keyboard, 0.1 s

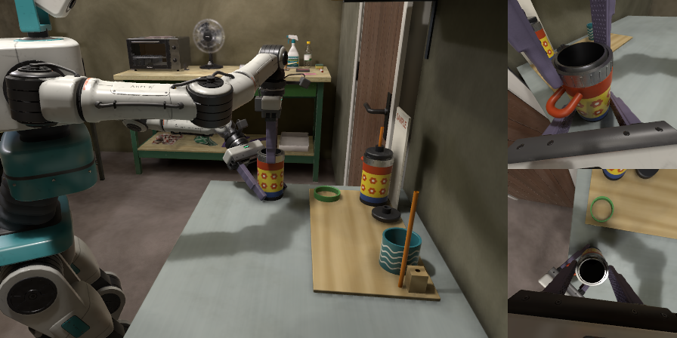R 47 358 986, 0 100 0, -11 0 -99, 75. L 49 471 981, 56 57 -60, -73 0 -68, 73. Camera 489, 0 38 93, 100 1 0

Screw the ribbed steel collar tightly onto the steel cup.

R> z11 L> x6
